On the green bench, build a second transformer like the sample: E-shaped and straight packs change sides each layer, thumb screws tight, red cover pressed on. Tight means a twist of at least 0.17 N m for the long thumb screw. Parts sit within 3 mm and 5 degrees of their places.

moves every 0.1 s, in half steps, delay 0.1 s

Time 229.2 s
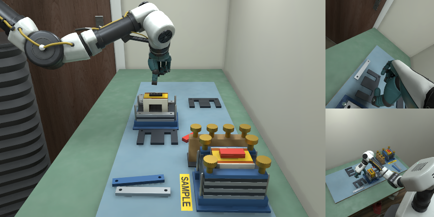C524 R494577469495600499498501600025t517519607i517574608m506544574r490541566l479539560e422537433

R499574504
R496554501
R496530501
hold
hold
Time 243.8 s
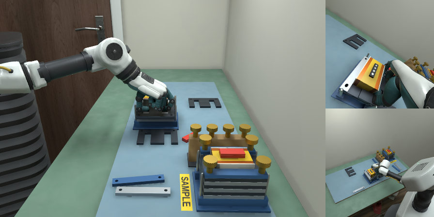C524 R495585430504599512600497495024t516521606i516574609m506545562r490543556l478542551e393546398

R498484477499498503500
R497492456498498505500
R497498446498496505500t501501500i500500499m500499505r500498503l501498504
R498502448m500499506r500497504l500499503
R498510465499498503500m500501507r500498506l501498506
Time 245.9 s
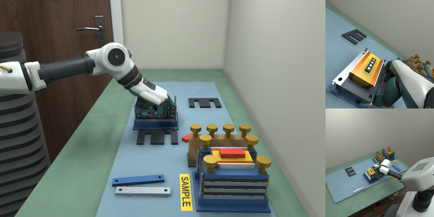C524 R495588426500599511600500498024t516520607i516574607m506544574r490540566l479539560e394545397

R498484482
R498486484497500499500
R497492492
hold
hold
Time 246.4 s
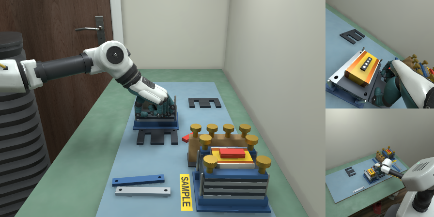C524 R495587423500600510600500498024t517520607i516574608m506544574r490540566l479539560e393542394

hold
R500474500i500501500
R500450500
R498430501
R499430503
R499450503
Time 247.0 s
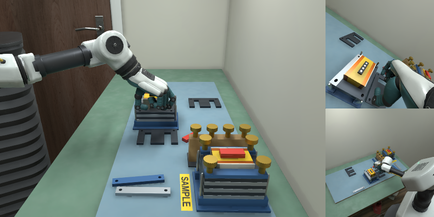C524 R495579423501600510600500498024t517520607i516574608m506544574r490540566l479539560e395538390

hold
hold
hold
hold
hold
B501494494
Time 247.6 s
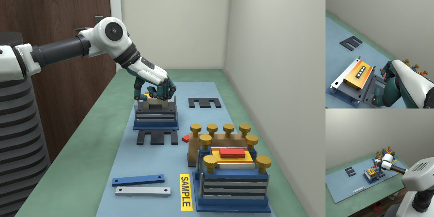C524 R495573423500600510600500498024t517520606i516575608m506544574r490540566l479539560e396535387

B503484483
B505473471
B507464461
B508456453
B509451448
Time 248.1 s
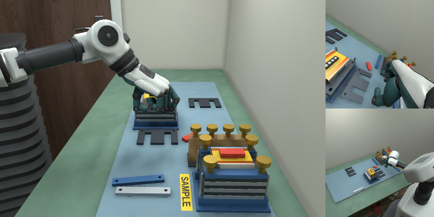C524 R497574393501600510599500486024t517520607i516575608m506544574r490540566l479539560e395534368

B509450446
B508451447
B507455451
B507461459
B506471469
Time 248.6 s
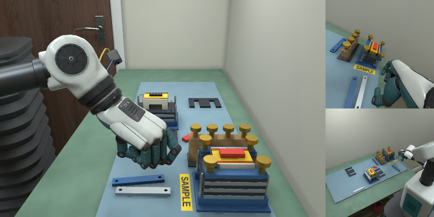C524 R494574347503599510595500469024t517520607i516575608m506544574r490540566l479539560e389535343

B504481479
hold
hold
hold
hold
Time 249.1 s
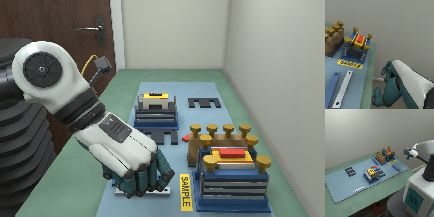C524 R491573335504600509594500465024t517520607i516575608m506544574r490540566l479539560e386535333

hold
R501500496
hold
hold
hold
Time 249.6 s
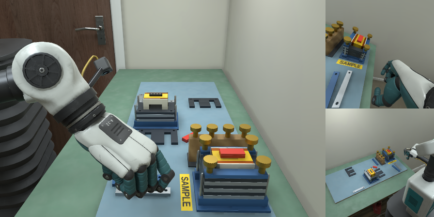C524 R491573334504600509594500465024t517520607i516575608m506544574r490540566l479539560e386535333

R489516528495490498500
R477536553492480495500
R465554574489470493500
R464558581489468493500
R465556579489470493500
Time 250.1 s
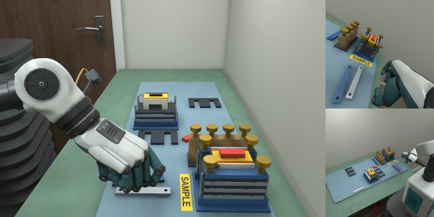C524 R487581345506600504598495479024t517520607i516575608m506544574r490540566l479539560e381540337

R470550568491474493500
R477542549494480494500
R484536531496486495500
R493520515
R498508507
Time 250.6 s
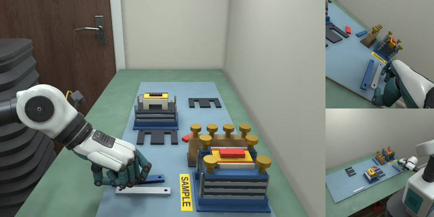C524 R481593357511599499599489497024t517520607i516575608m506544574r490540566l479539560e372551350

hold
hold
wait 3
R500502500
R500514500
R503520501501500502500
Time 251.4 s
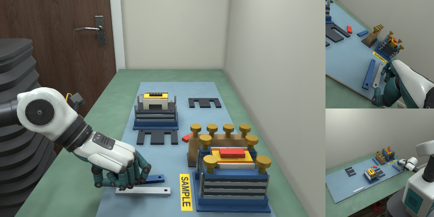C524 R481593357511599499599489497024t517520607i516575608m506544574r490540566l479539560e372552351

hold
R501502502
hold
R499498503
R499500503
hold
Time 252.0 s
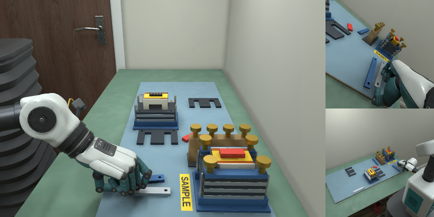C524 R481596357510599500599490497024t517520606i516575608m506544574r490540566l479539560e372553352

hold
hold
R515498501
R530498500
R539496501
R537496502t499500500
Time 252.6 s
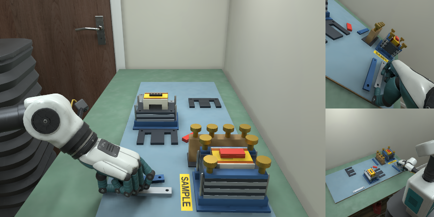C524 R484597357510599500599490497024t517520607i516575608m506544574r490540566l479539560e375553354

R524490502
R510482503
R501476502
R498476501
hold
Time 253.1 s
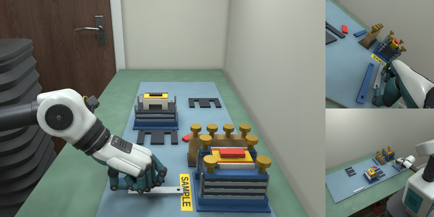C524 R489594357510599500599490497024t516520607i516575608m506544574r490540566l479539560e380554355

hold
hold
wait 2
R501484502500504500500t501504500i501494500
R503476503500510500500
R511478502500524500500
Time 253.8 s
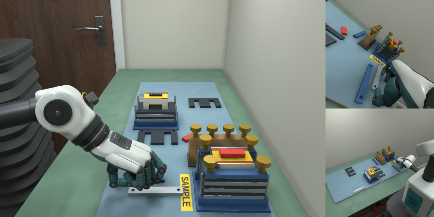C524 R489592357510599500599490495021t516521607i517572608m506544574r490540566l479539560e380553355

R518490504501538502500t501503500
R525498504501552504500t500503499i500496498m500500499l500500499
R527502505499560504500t500502500i500500499m499500500l500499500
R529502504499564504500t500502499i501495498m500500499r500500499l500500499
R531500504501566504500t500500501i500502501m500500501r500500501l500500501
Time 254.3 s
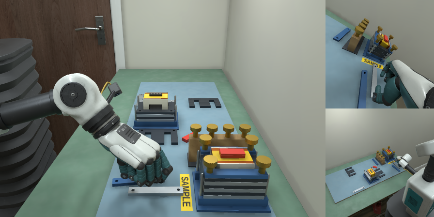C524 R493590357508600498593492463014t517526606i517567607m506544574r490540566l479539559e388558367

R531500504501568504500
R531500504501568504500t500499500r500500501
R531500504501566504500
R530498502501566504500
R529500502503566501500
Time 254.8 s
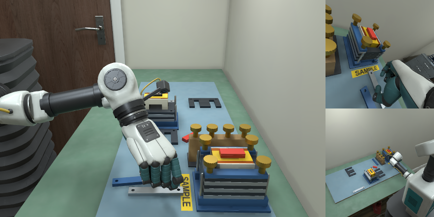C524 R502591357502600497554497416015t517526606i517569608m506544575r490540566l478539560e409554386

R528500501503566501500
R524498502503560501500
R522498501503550501500
R513504502502536499500
R507510502500522500500
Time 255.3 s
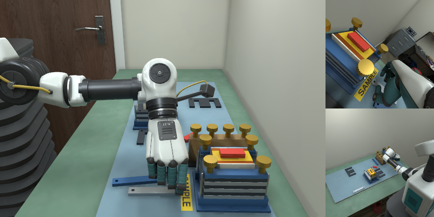C524 R508592357500600499511499401015t517526606i517569608m506544575r490540566l478539560e424544392

R503508501500510500500
R501502502
hold
hold
hold
hold
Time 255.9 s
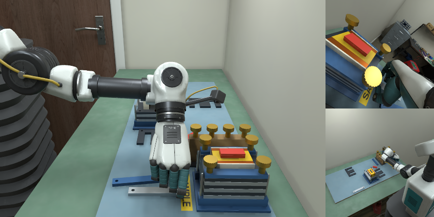C524 R509594357500600500501500400015t517526606i517569608m506544575r490540566l478539560e429540393

hold
hold
hold
R496496501
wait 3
R496504501
R494510500500502500500
R494516502
R496516501
hold
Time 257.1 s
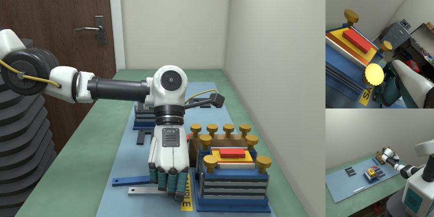C524 R509597357500600500500500400015t517526606i517569608m506544575r490540566l478539560e428540393

R498500501
hold
Rt500505500i500495500
hold
Ri500495500
Ri501495500
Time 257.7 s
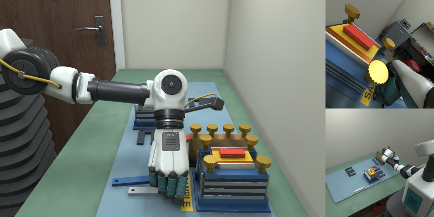C524 R509598357500600500500500400010t517529606i517565608m506544575r490540566l478539560e429540393

Ri501495500
Rt500497500i500495500
Rt500501499i500497498m500500499r500500499l501500499
Rt502510495i502490494m500500497r500500497l501500497
Rt502519491i503485490
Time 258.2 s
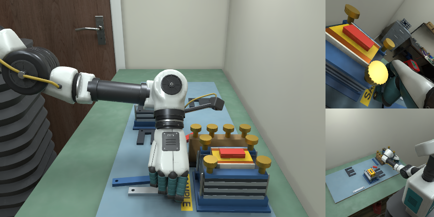C524 R509598357500600500500500400008t517529606i518560608m506543575r490540566l479539560e429540393

Rt503519490i504483489m500500497r500500497
Rt502521489i503481488m500500497r500500497l501500497
Ri502480488m500500497
Rm500500497r500500497
Ri504480487m500500497r500500497l500500498
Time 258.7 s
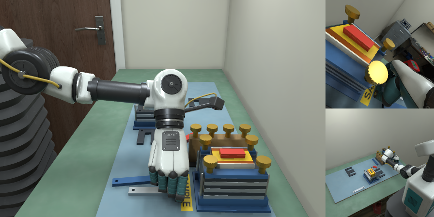C524 R509598357500600500500500400005t517531607i518561608m506544570r490540562l479539556e429540393

hold
Rm500500497r500501497l500500498
hold
Rm500500497l500501498
hold
R496496501m500501498r499501499
R496480501
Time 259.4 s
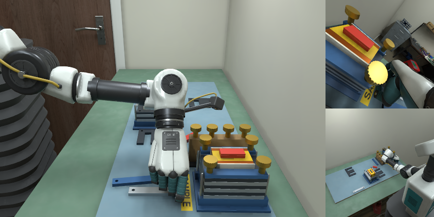C524 R509598357500600500500500400005t517531607i518561609m506544564r490541557l479540552e429540393

R496458501r500501499l500501499
R498428501501500496500
R498410501500500494500
R496398501499500485500t501521487r500502499l500501500
R494394502499500479500
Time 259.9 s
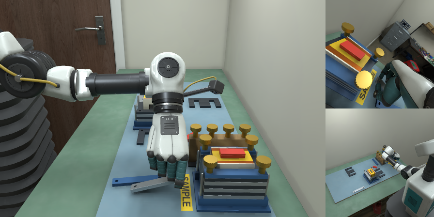C524 R509584357503600500500500400006t518531607i518560608m506545563r490542556l478541551e426542392

R492390503499500475500
R494390500501500474500
R494394500502500476500
R496398501500500477500
R497412503499500479500
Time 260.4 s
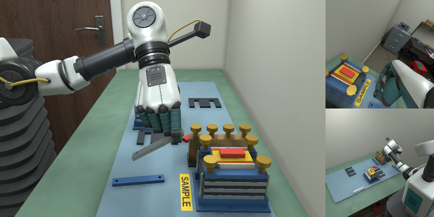C524 R508561357522597500500500400006t518531607i518560608m506545563r490544556l478542551e423545389

R494426502500500483500
R496454501500500489500
R496478501
hold
hold
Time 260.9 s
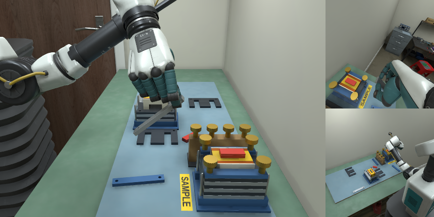C524 R508547357534594500500500400006t518531608i518560608m506545563r490544556l478542551e424544388

hold
B500503500
B500511500
B501523500
B501534500
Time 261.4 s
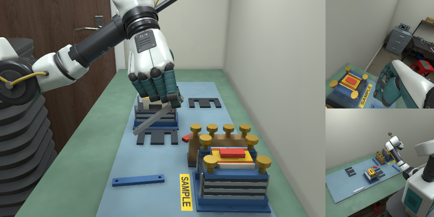C524 R508547359534594501500501400006t518531608i518560608m506545563r490544556l478542551e423544390

B501545500
B501554500
B502560500
B502564500
B502564500
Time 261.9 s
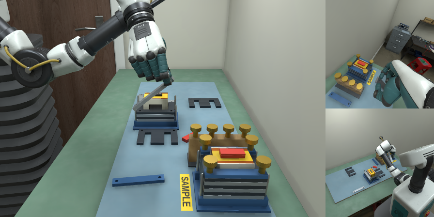C524 R505547388534594500500500400006t518531608i518560608m506545563r490544556l478542551e420544416

B501563500
B501560500
B501554500
B502546499
B501536500
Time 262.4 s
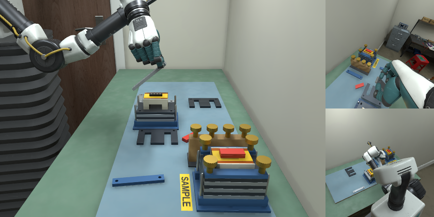C524 R501547420534594500500500400006t518531608i518560608m506545563r490544556l478542551e416544447

B501525500
B500513500
hold
hold
hold
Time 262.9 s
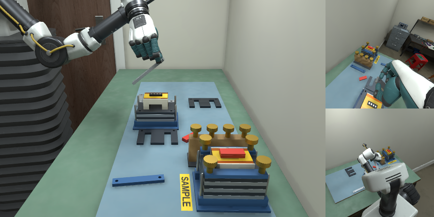C524 R500547428534594500500500400006t518531608i518560608m506545563r490544556l478542551e415544459

Rt501521486i504481488
hold
hold
hold
hold
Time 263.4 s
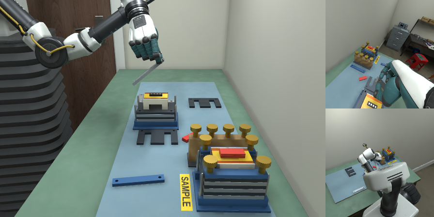C524 R500547428534594500500500400006t518532607i518560609m506545563r490544556l478542551e415544459

hold
R498496501
hold
R501504502500500506500
R508516499502498516500
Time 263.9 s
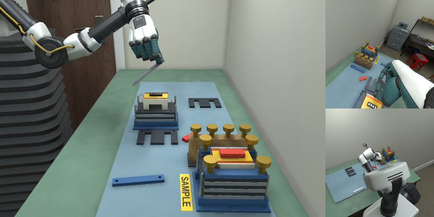C524 R500547428534594500500500400006t518532607i518561609m506545563r490544556l478542551e415544459

R516532496502498529500
R523544494503496537500
R526550495502496542500
R525548497502496540500
R519540500502498533500
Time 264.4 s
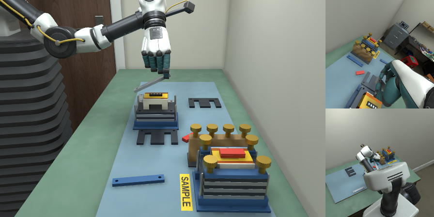C524 R504558427506600503502503400006t518532607i518561609m506545563r490544556l478542551e423537460

R513532500501498525500
R504518501
R500506500499500504500
R496498501
R498494501500500500500
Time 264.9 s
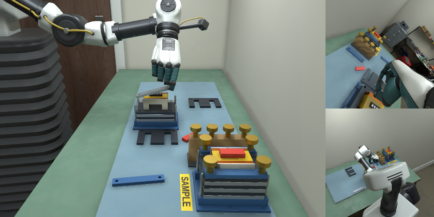C524 R506565426491600503502504400006t518532607i518561609m506545563r490544556l478542551e430528462

hold
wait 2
R496504508
R498510511
R497516516
R498516513
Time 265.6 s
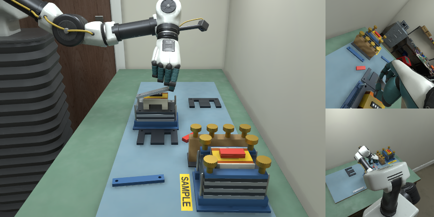C524 R506566427491600504502504400006t518532607i518561609m506545563r490544556l478542551e430528462

R498526511500502500500
R496532508
R496538506500504500500
R498538505t500521486i504480487
R498530505500504500500
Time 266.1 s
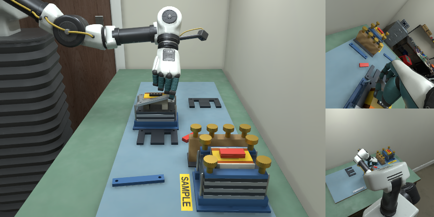C524 R506575429491600504501504400006t518532607i518561609m506545563r490544556l478542551e430528464

R497522503500506500500
R497518503500508500500
R497518503498508501500
R497512503
hold
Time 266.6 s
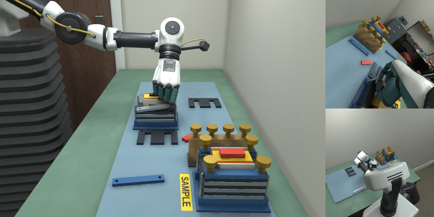C524 R507581430491600504496504400005t516532607i518561609m506545563r490544556l478542551e432526465

hold
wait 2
R496498501
R497500503499504498500
R497504503499506498500
R497504503499506498500
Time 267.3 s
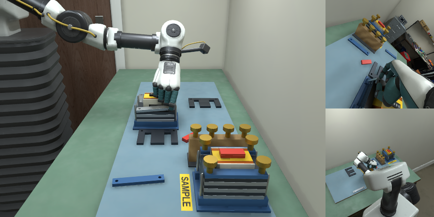C524 R507582430491600504494503400005t516532607i518561610m506545563r490544556l478542551e432525465

R497506503500506500500
R497506503
R497504503
R496496501
hold
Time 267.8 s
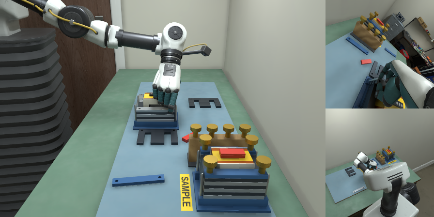C524 R507583430492600503490503401005t515533607i518561610m506545563r490544556l478542551e434522466

R496496501
hold
Rt504519487i504479485
hold
R497496503
R497498503
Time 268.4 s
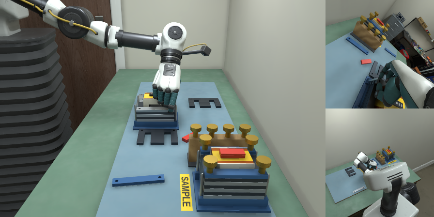C524 R507583430492600504490503401005t516533607i519561610m506545563r490544556l478542551e434523466

R497502503
R497504503
R495506504
R495508504
hold
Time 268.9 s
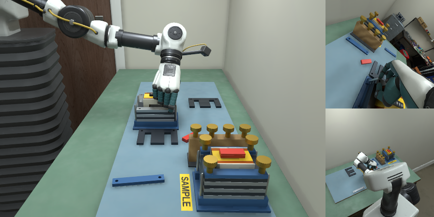C524 R507584430492600503490503401005t516532607i519561609m506545563r490544556l478542551e434522466

R498496501
hold
R497496503
hold
hold
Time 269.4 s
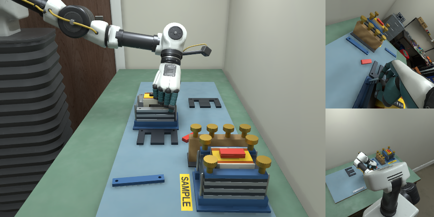C524 R507584430492600504490503401005t516532607i519561609m506545563r490544556l478542551e434522466

hold
Rt503514493i502486492
Rt500503498i500496498
Rt500498500i500501500
Rt499496500i499504500
Rt500494502i500505500
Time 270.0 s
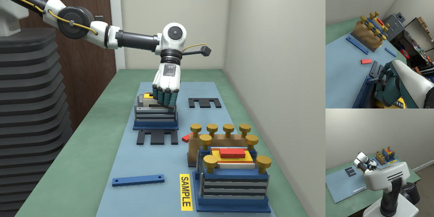C524 R507584430492600504490503401007t516531607i519562609m506545563r490544556l478542551e434523466

Rt500496500
hold
Rt500500499i500501500
R496492501
R496480501
R496472501i499501500m500499503r500499502l500499501
